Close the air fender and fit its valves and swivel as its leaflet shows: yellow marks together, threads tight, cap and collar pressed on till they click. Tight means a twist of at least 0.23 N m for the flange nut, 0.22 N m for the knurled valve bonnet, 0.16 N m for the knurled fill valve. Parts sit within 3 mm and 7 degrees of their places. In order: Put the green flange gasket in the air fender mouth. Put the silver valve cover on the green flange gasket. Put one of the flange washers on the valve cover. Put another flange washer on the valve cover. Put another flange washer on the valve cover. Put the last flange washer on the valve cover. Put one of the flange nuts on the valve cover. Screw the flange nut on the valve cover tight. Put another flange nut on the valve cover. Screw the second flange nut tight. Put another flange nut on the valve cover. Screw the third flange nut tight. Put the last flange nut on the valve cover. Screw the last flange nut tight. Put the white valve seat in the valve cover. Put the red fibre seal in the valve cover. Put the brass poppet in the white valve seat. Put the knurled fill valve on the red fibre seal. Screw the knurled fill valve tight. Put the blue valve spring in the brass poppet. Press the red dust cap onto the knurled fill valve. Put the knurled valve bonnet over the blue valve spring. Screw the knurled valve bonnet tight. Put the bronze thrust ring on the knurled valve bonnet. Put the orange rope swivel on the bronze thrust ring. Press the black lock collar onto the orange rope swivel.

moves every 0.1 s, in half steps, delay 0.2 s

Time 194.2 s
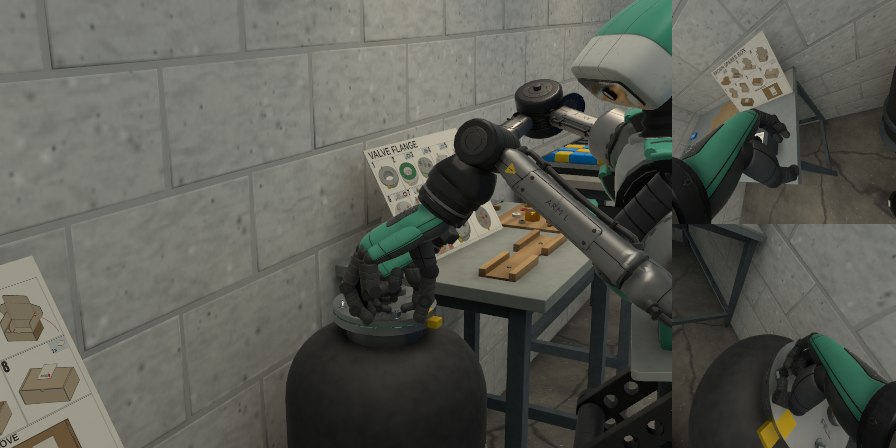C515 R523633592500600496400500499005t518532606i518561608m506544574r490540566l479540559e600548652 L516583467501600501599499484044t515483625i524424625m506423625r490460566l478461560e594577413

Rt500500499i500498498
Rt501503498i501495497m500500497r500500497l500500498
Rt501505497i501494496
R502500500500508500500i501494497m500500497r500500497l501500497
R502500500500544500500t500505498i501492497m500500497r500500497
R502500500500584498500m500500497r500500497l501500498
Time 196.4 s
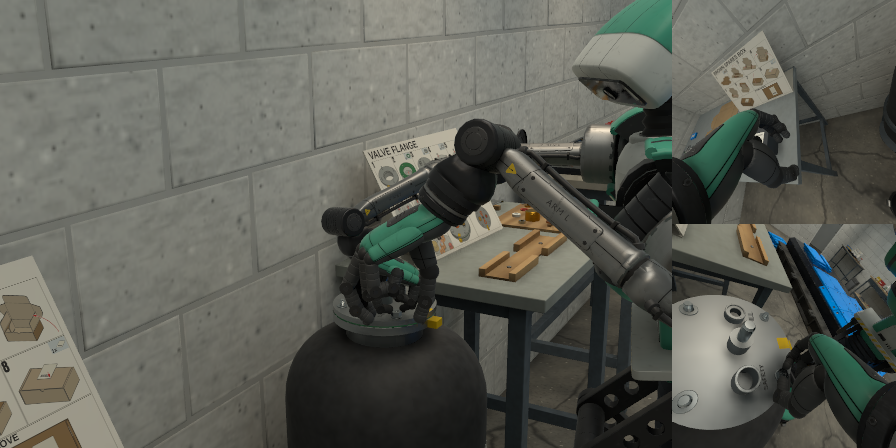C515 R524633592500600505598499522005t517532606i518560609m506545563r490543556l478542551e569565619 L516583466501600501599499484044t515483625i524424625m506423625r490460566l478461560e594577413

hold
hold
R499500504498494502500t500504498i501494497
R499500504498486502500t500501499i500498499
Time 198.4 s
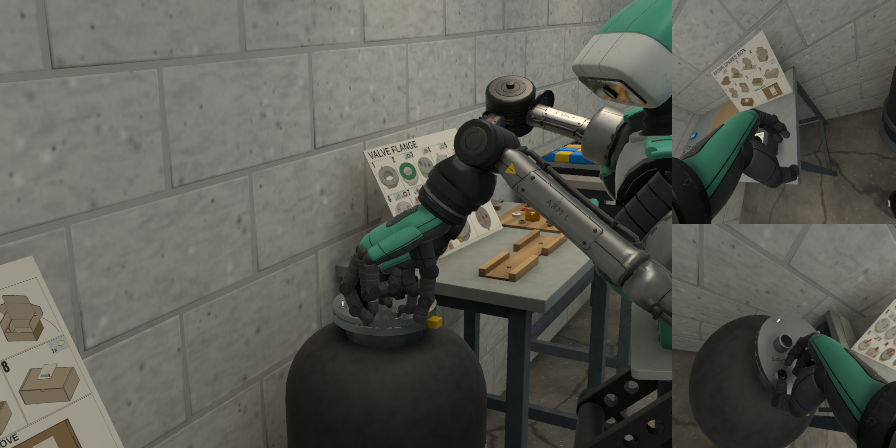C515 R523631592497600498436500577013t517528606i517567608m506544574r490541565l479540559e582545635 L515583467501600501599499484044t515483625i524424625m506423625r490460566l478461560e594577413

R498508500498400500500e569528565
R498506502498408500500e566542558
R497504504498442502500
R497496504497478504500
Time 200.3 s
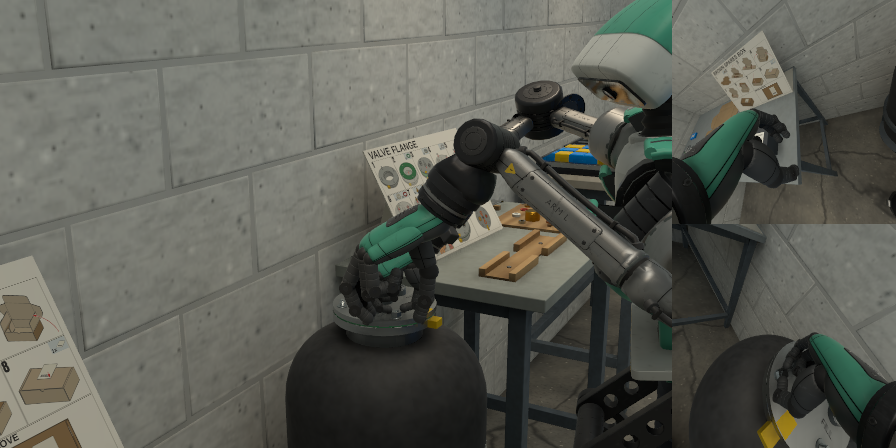C515 R523633592499600495400499499005t518533606i518560608m506544571r490541563l479540558e601549652 L515583467501600501599499484044t515483625i524424625m506423625r490460566l478461560e594577413

R502502498502606500500m500500497r500500497l500500498
R502502498502612500500m500500497l500500498e424514442
R502502500502612500500m500500497r500500497l500501498
R502502500502610500500
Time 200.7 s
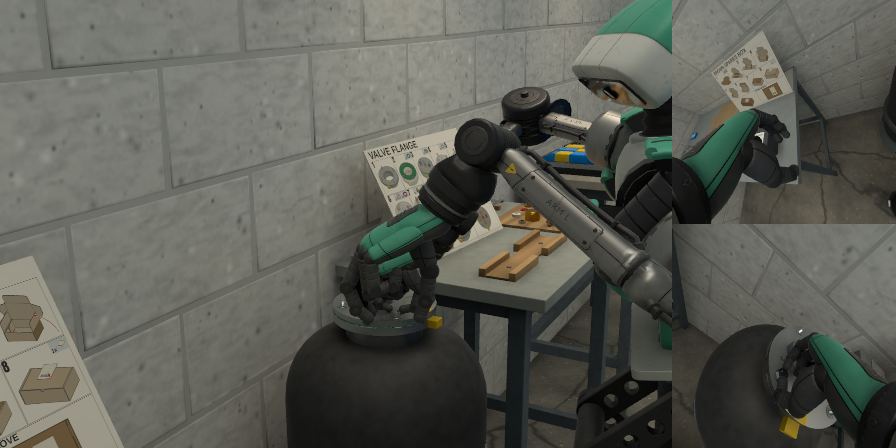C515 R523633592497600496416500554004t518533606i518560609m507544568r490541560l479540555e593551647 L516583467501600501599499484044t515483625i524424625m506423625r490460566l478461560e594577413

R500502500502610500500m500500497r500501498l500501498
R500502500500612500500e448524433
R500502500500612498500e453498427
R500502500500612498500m500501499r499501499l500501498e462492433
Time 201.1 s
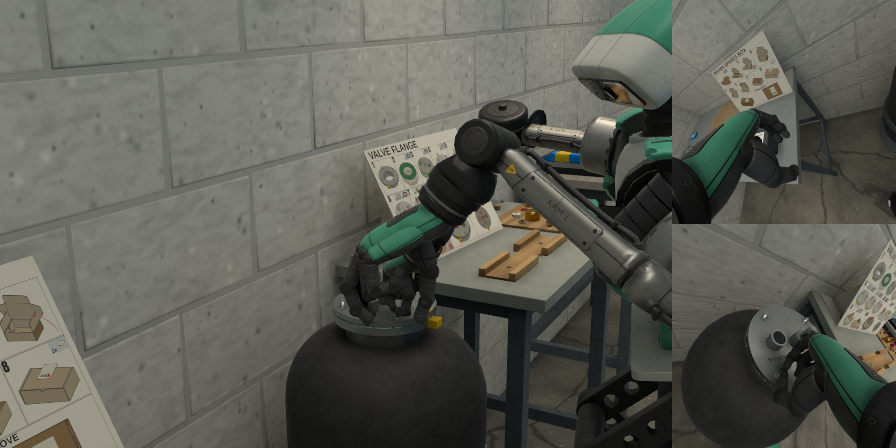C515 R524633592495600499479500598005t517532606i518560609m507544564r490541558l478541553e579556634 L516583466501600501599499484044t515483625i524424625m506423625r490460566l478461560e594577413

R498502500502610500500
R498502500502610500500
R498502502500612500500r500501499e487526473
R498502502500612500500
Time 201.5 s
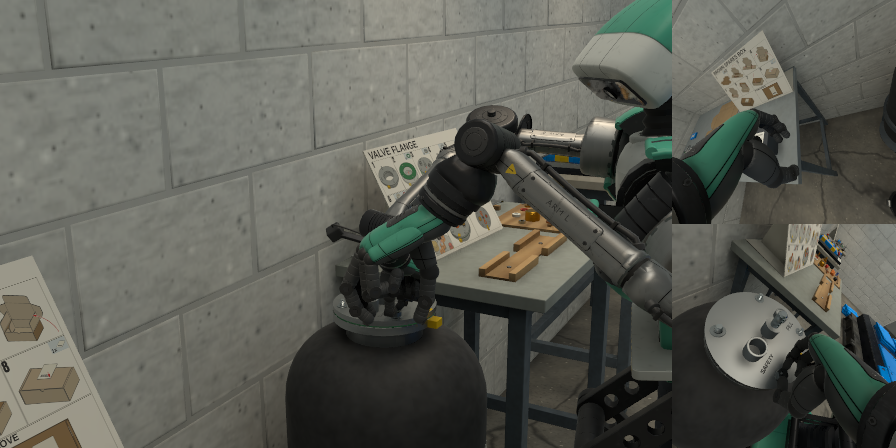C515 R524633592496600503554499584005t517532606i518560609m507545563r490542557l478542551e571557622 L516583466501600501599499484044t515483625i524424625m506423625r490460566l478461560e594577413

R498502502500610500500e495520493
R498502502500604500500
R497502504500568500500
hold
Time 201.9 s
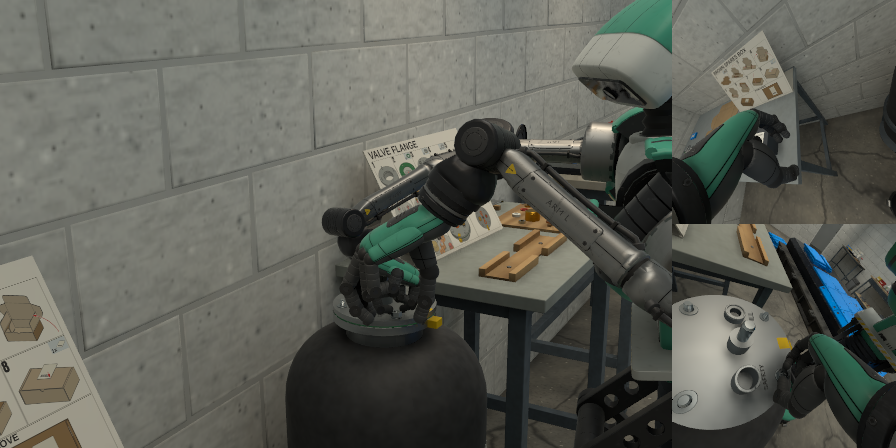C515 R524633592499600505598499522005t517532606i518560609m507545563r490543556l478542551e569562618 L516583466501600501599499484044t515483625i524424625m506423625r490460566l478461560e594577413

hold
hold
R499502504500496500500t501504498i501494497
R499500504500486500500t500501499i500498499
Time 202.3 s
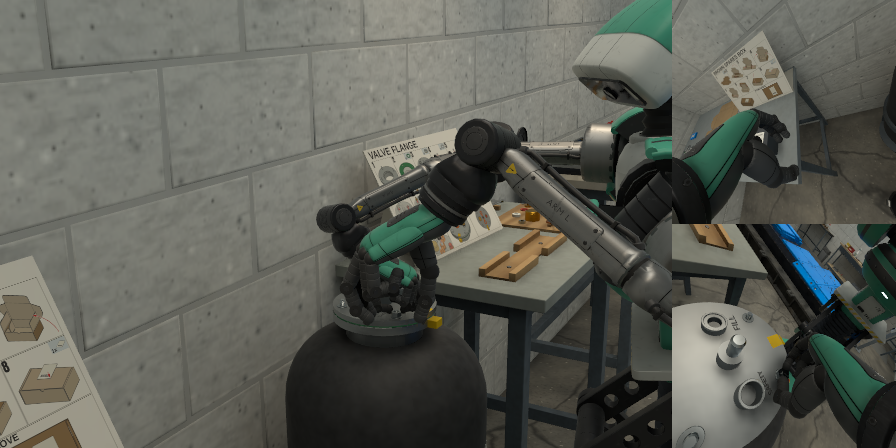C515 R524633592501600505600499502005t517532606i518560609m507545563r490543556l478542550e569564619 L516583466501600501599499484044t515483625i524424625m506423625r490460566l478461560e594577413

R499500504500468502500t500499500i500501500
R500498502500450502500t500498500i500502500
R502496502500428500500t500497500i500502500
R502494500500410500500t500497500i500503500
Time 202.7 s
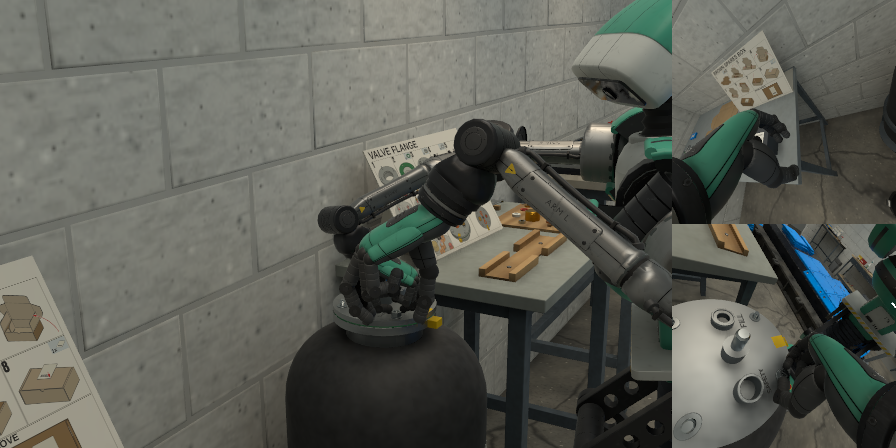C515 R523633592499600505599500517006t517532606i518561609m507545563r490543556l478542550e569563618 L515583467501600501599499484044t515483625i524424625m506423625r490460566l478461560e594577413

R500494500500400500500t500495500i499506499m500499503r500499502l500499502
R500494500500400500500t500497500i499505499m500499507r500499504l500499503
R502496502500400500500t500499500m500498507r500497505l501498506
R502498502500400500500m500500506r500499506l501499503
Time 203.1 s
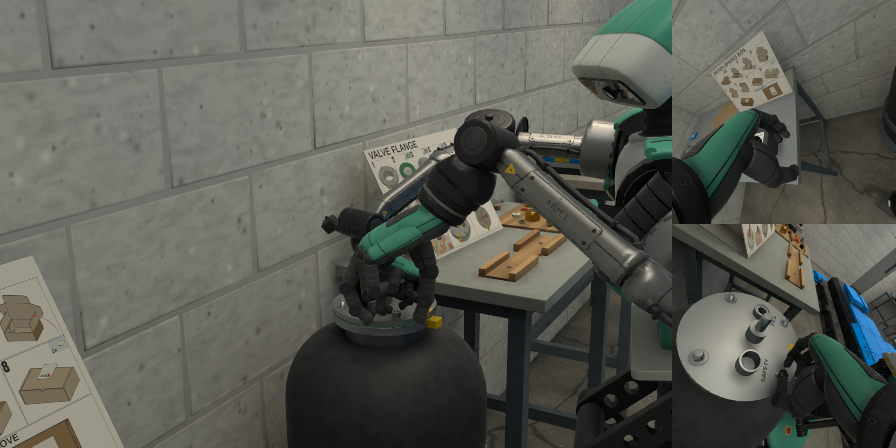C515 R523632592496600503568500573012t517527606i517565608m507544565r490542557l478541551e569558619 L515583467501600501599499484044t515483625i524424625m506423625r490460566l478461560e594577413

R500498502500400500500m500500505r500500504e524458533
R500498500500402500500i500499500r500500504l500500502
R500498500500402500500r500500502
R502500500498400500500r500500502
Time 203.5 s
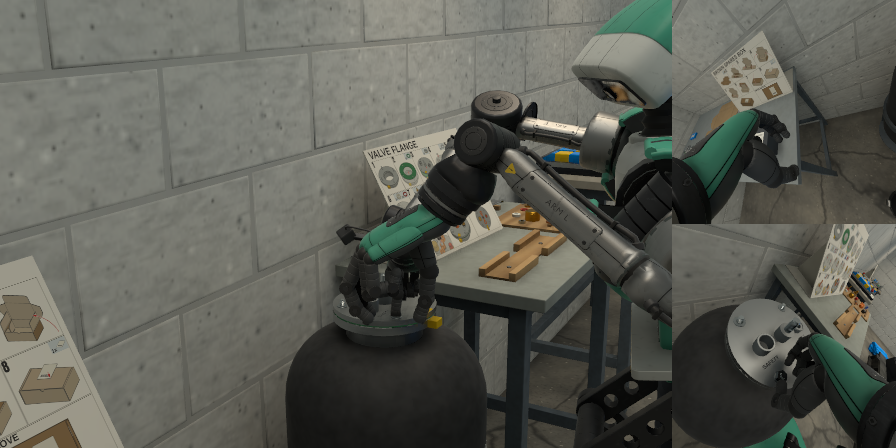C515 R523631593495600500503500600013t517527606i517567608m507543573r490541563l479540555e573550625 L516583467501600501599499484044t515483625i524424625m506423625r490460566l478461560e594577413

R502500502498400500500l500500502
R500500502500400502500r500500501e558474558
R500502502500400502500
R500504500498400500500e570512569
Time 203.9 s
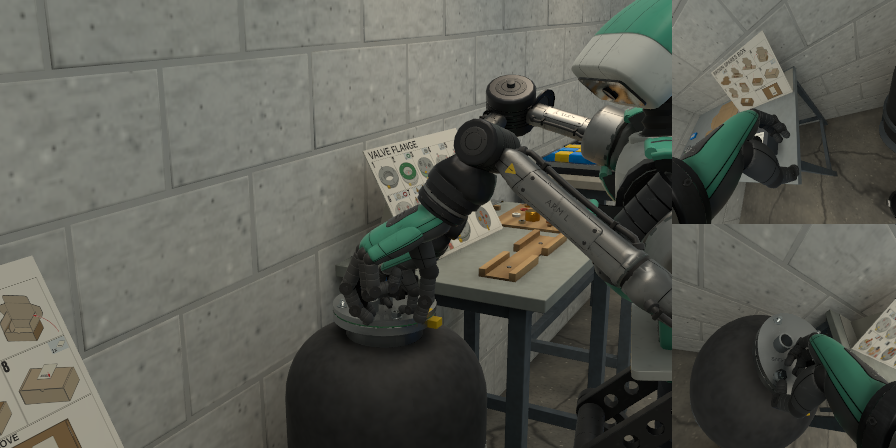C515 R523632592497600497437500577013t517527606i517566608m507543574r490541565l478540558e582544635 L516583467501600501599499484044t515483625i524424625m506423625r490460566l478461560e594577413

R498508500498402500500i500502500l501499501e573544574 Le500502500
R498508502498408502500i500501500e564546558
R497502505498440502500e544526535
hold
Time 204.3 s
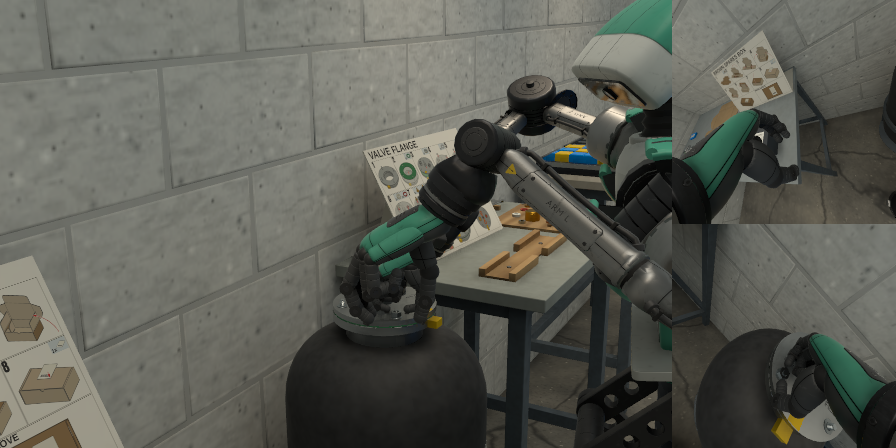C515 R524633592499600496401500517013t517527606i517567608m507543574r490540566l479539559e595546648 L515583467501600501599499484044t515483625i524424625m506423625r490460566l478461560e594578413

hold
R498500500
hold
hold
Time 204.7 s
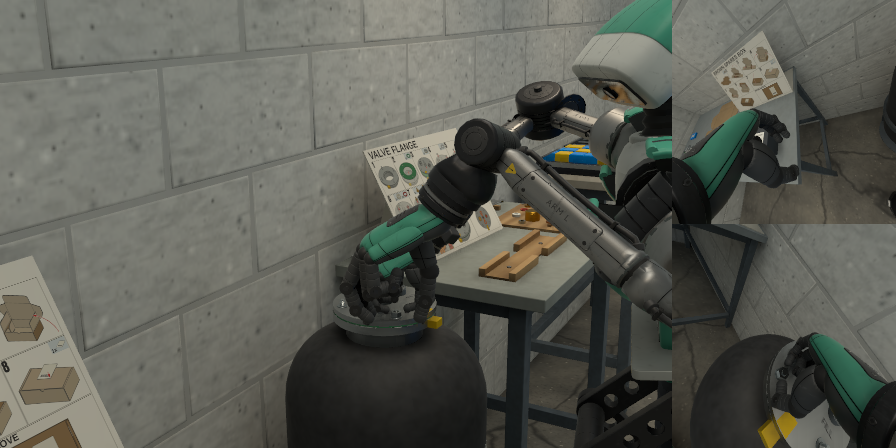C515 R523633592500600495400500499013t517527606i517567608m507543574r490540566l479539560e601549652 L516583466501600501599499484044t515483625i524424625m506423625r490460566l478461560e594577413

Rt501505500i501495500
hold
Ri500495500
Rt500502500i500495500
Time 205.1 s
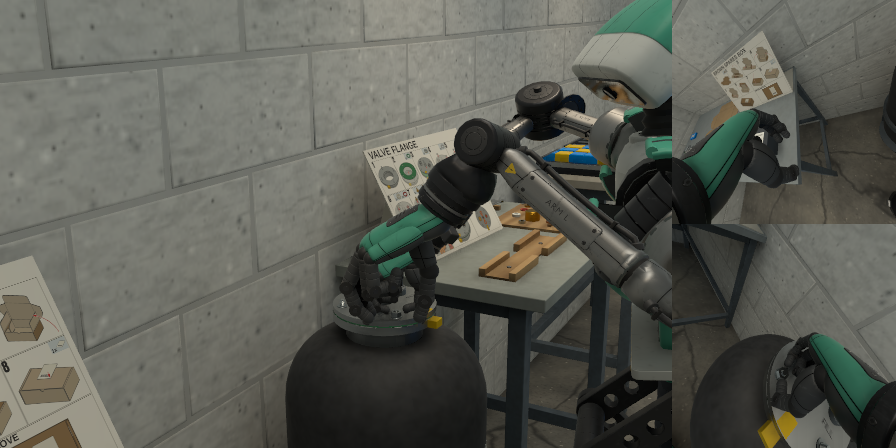C515 R523633592500600495400500499009t517529606i518565608m507543574r490540566l479539560e601549652 L516583467501600501599499484044t515483625i524424625m506423625r490460566l478461560e594577413

Ri500495500
Rt500501500i500499500
Rt500499499i500498498
Rt500501498i501496497m500500498r500500498l500500498
Rt500503498i501493497m500500497r500500497
Rm500500497l501500497
Rt500505498i501493497m500500497r500500497
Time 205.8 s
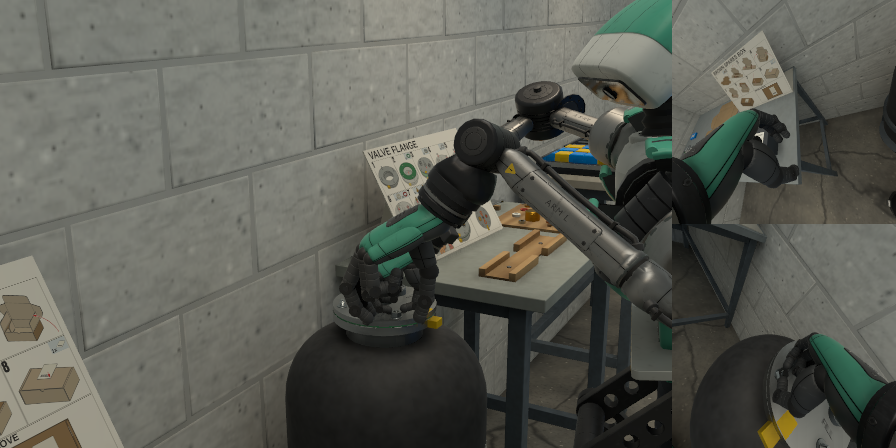C515 R523633592500600495400500499005t518532606i518561608m507543574r490540566l479539559e601549652 L515583467501600501599499484044t515483625i524424625m506423625r490460566l478461560e594577413

Rm500500497r500500497l501501497
R502500500500522500500m500500497
R502502500500564500500m500500497r500500497l500500498
R502502500500598500500m500500497l500500498e440510462
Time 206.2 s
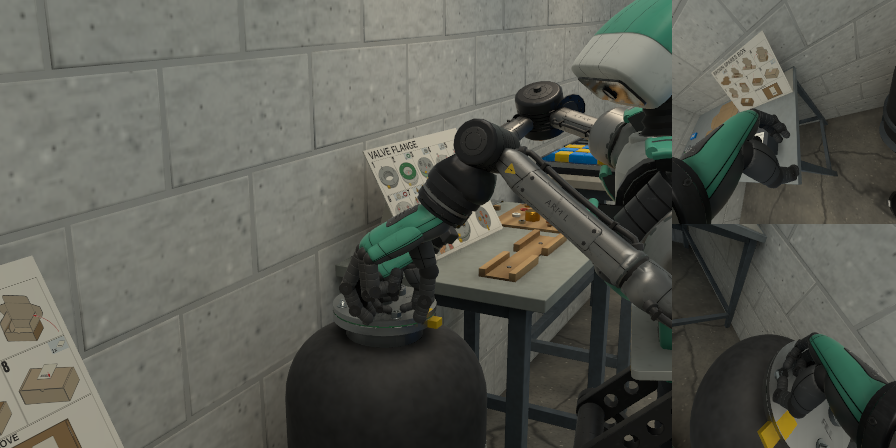C515 R523633592500600495400500499004t518533606i518561608m507543569r490540562l479539556e601549652 L515583467501600501599499484044t515483625i524424625m506423625r490460566l478461560e594577413

R502502500502610500500m500500497r500501497l500500498
R502502500502610500500
R500502500502612500500m500501498r500501498l500501498
R500502500500612498500
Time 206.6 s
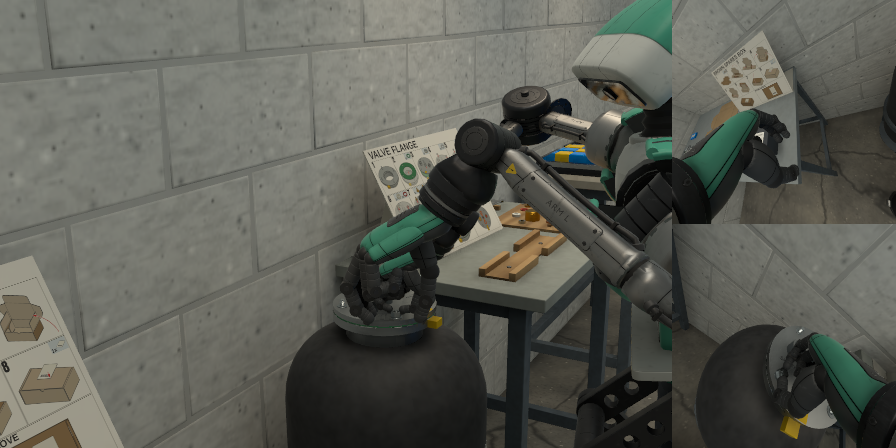C515 R523633592497600496416500554004t518533606i518560608m507543566r490540559l479540553e591551646 L516583467501600501599499484044t515483625i524424625m506423625r490460566l478461560e594578413

R500502500500612498500m500501498r499501498
R500502500500610498500e452516433
R500502500502610500500r499501499l500501499e458484426
R498502500502610500500e465478430
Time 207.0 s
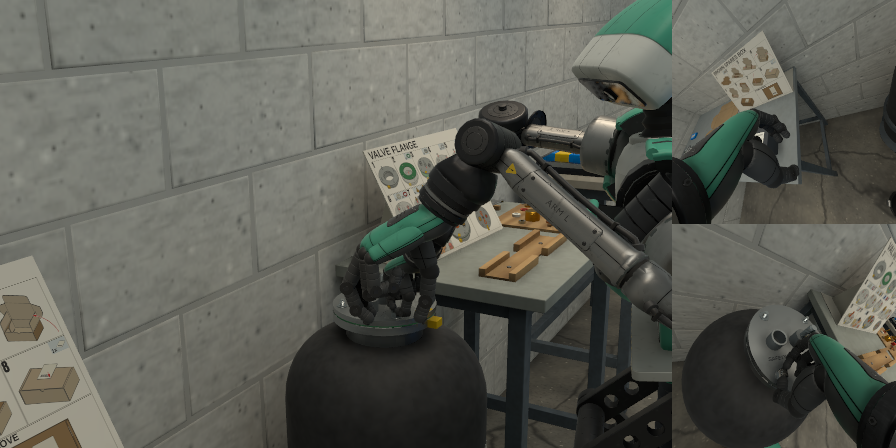C515 R524633592495600499479500598005t517533606i518560608m507544564r490541557l479541551e577557633 L516583466501600501599499484044t515483625i524424625m506423625r490460566l478461560e594578413

R498500500500612500500
R498500502500612500500
R498500502500612500500
R498502502500610500500
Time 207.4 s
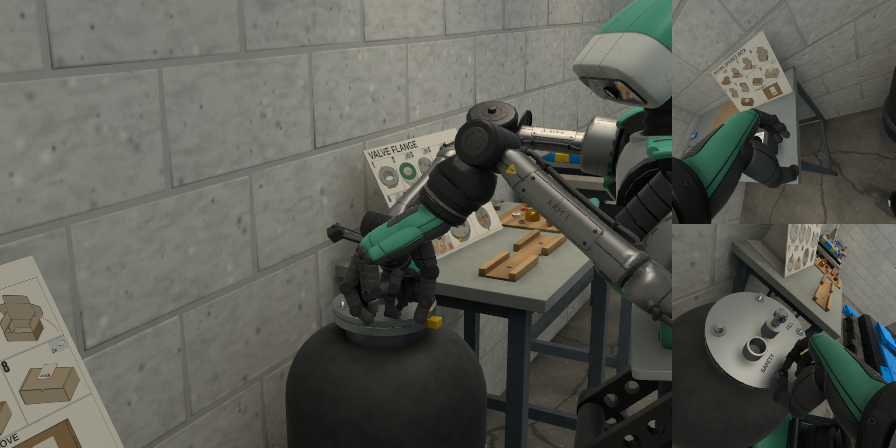C515 R524633592495600504554500584005t517533606i518560608m507545563r490542556l478542551e570556620 L516583466501600501599499484044t515483625i524424625m506423625r490460566l478461560e594577413

R498502502500610500500e502524502
R498500502500588500500
R499500504500546500500
hold
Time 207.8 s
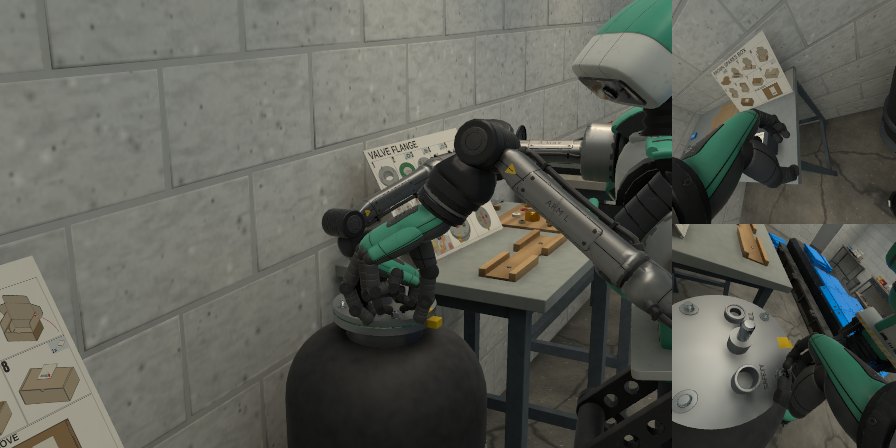C515 R524633592499600506598499521005t517533606i518560608m507545563r490542556l478542551e569563618 L516583466501600501599499484044t515483625i524424625m506423625r490460566l478461560e594577413

hold
R500500502498496502500t501504498i501494497r500501500
R500500502498486502500t500501499i500498499
R499500504500468500500t500499500i500501500r500499500
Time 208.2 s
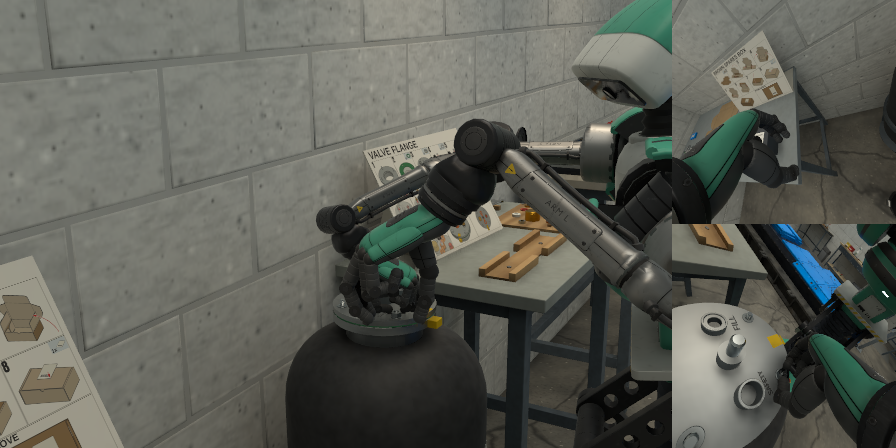C515 R523633592501600506600499501005t517533606i518560608m507545563r490542556l478542551e569564619 L515583466501600501599499484044t515483625i524424625m506423625r490460566l478461560e594577413

R502498502500448500500t500498500i500502500r500499500
R502496502500426500500t500497500i500503500
R502494500500410500500t500497500i500503500
R500494500500402500500t499496500i499505500m500500502r500500501l500499501
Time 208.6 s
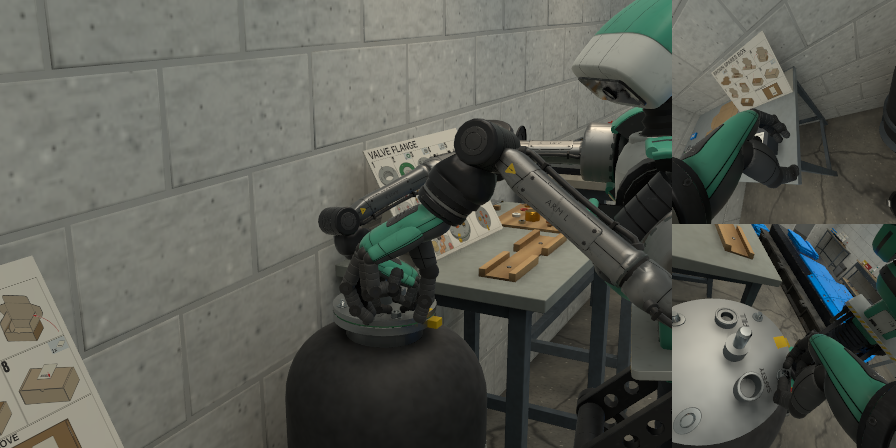C515 R523633592499600505597500523006t517532606i518561608m507545563r490542556l478542551e569562618 L515583467501600501599499484044t515483625i524424625m506423625r490460566l478461560e594577413

R500494500500400500500t500497500m500499506r500498503l500499503
R502494502500400500500t500499500r500499506l501498506
R502498502500400500500t501500500m500500506r500499504
R500498502498402500500m500500506r500500503l500499502
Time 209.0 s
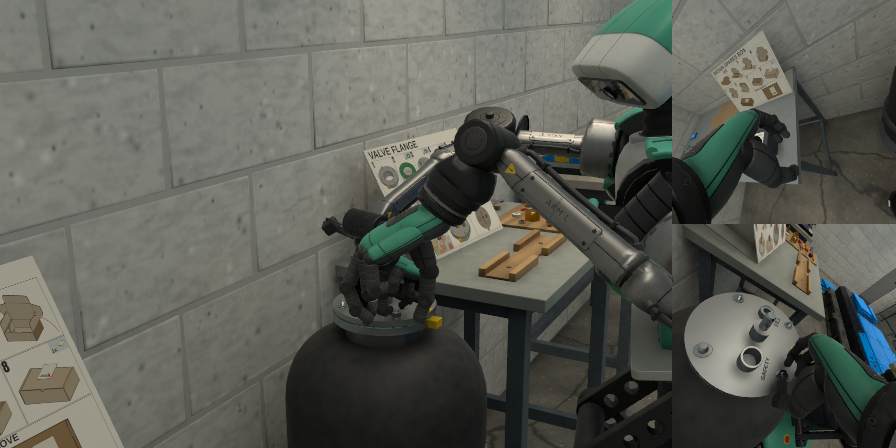C515 R523632592496600504561500579013t516527606i517566608m507544565r490541557l478541552e570556620 L516583467501600501599499484044t515483625i524424625m506423625r490460566l478461560e594577413

R500500500500402500500r500500502l500500502e531460541
R502498500500400500500r500500502
R502500500500400500500m499500502r500500502
R500500502498400500500r500500502l501500502
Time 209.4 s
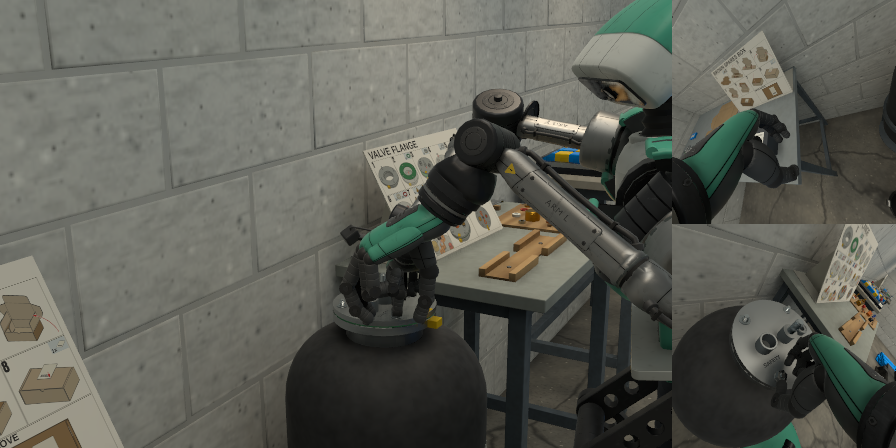C515 R523632593495600500495500600013t517527606i517567608m507544573r490540562l478539556e575549627 L515583467501600501599499484044t515483625i524424625m506423625r490460566l478461560e594577413

R500500502498402502500i500499499m500500501r500500502
R500502502498402502500r500500502
R500506500498400502500l500500501e568514567
R498508502498400500500e571536565
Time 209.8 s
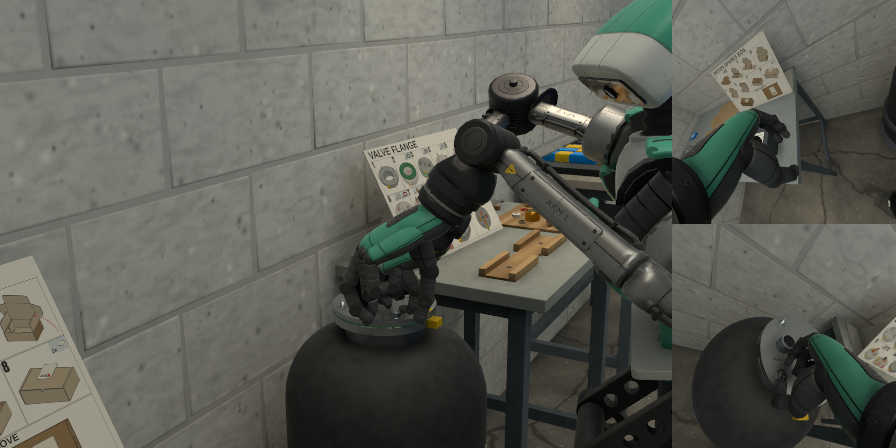C515 R523632592496600496430500571013t517527606i517567608m506543574r490540565l479539559e585543638 L516583467501600501599499484044t515483625i524424625m506423625r490460566l478461560e594577413

R498506502498406500500e566548558
R495502503498440502500
R497500504
R498498502498498502500
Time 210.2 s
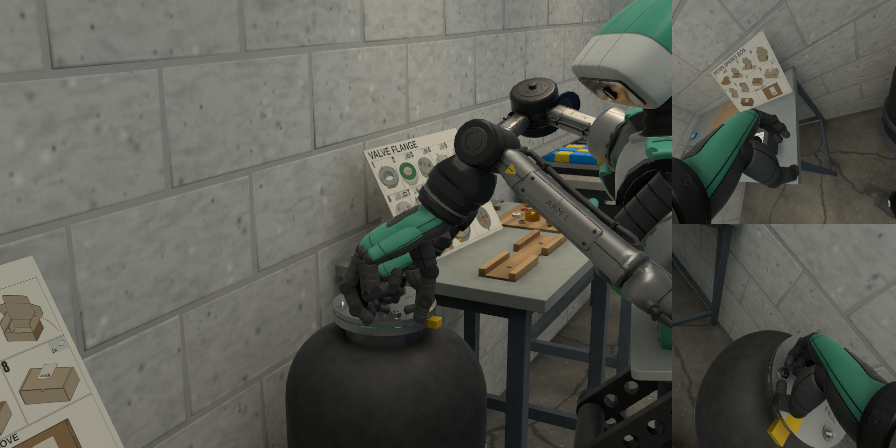C515 R524633592500600495400501509013t517527606i517566607m506544574r490540566l479539560e599548651 L516583467501600501599499484044t515483625i524424625m506423625r490460566l478461560e594578413

hold
hold
Rt500503500i500498500
Rt500505500i500496500
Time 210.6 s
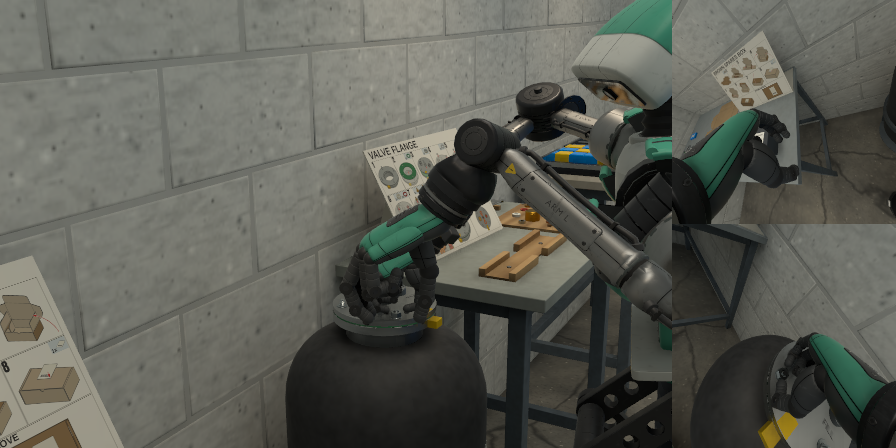C515 R523633592499600494400499498013t517527606i517566607m506544574r490540566l479539560e601550653 L516583466501600501599499484044t515483625i524424625m506423625r490460566l478461560e594578413

R500500500i500495500
Rt500503500i500495500
Rt500502500i500495500
Ri500495500
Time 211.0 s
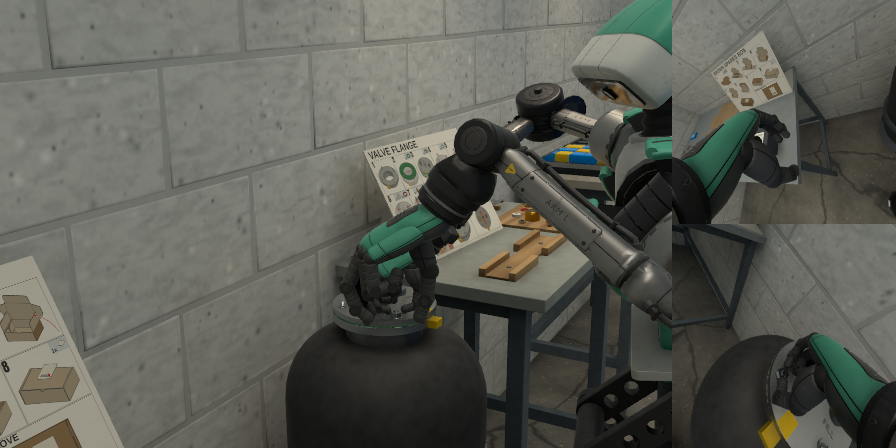C515 R523633592499600494400499499006t517532606i518562608m507544574r490540566l479539560e601550653 L516583467501600501599499484044t515483625i524424625m506423625r490460566l478461560e594578413

Rt500498500i500499500
Rt501501499i501497498m500500499r500500499l500500499
Rt501503498i501495497m500500497r500500497l501500497
Rt501504498i501494497
R502500500500506500500t500505498i501493497m500500497r500500497
R502500500500544498500t500506498m500500497r500500497l501500498
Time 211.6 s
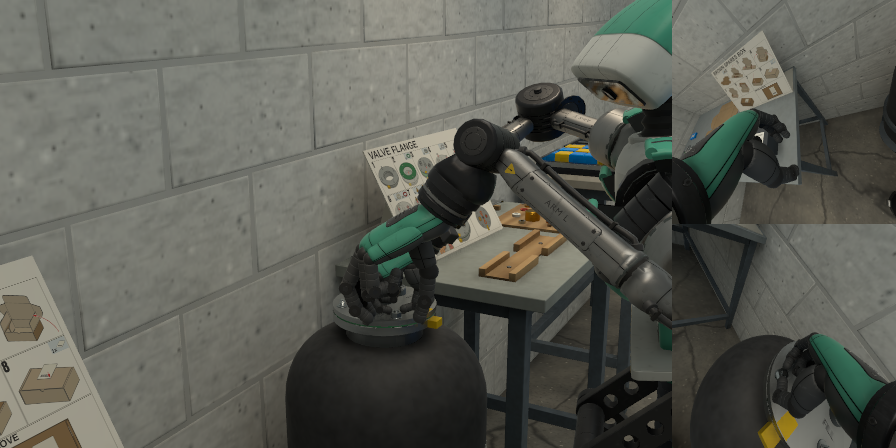C515 R523633592500600494400499499005t518532606i518560608m507544573r490540564l479539558e601550652 L515583467501600501599499484044t515483625i524424625m506423625r490460566l478461560e594578413

R504502501500584498500m500500497l500500498
R504502499502606500500m500500497r500500497l500500498
R502502498502610500500m500500497r500500497l500500498
R502502498502610500500
